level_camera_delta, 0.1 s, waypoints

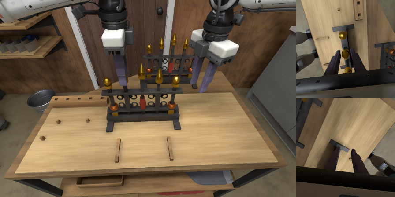R 176 312 369, 1 100 0, 41 0 -91, 39. L -83 286 374, 0 100 1, -4 -1 100, 35. Base. Head -3 46. Camera 531, 0 72 70, 100 0 0

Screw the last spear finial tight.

R500501500500500500500 L501500500500488500484 B500500500 E501500
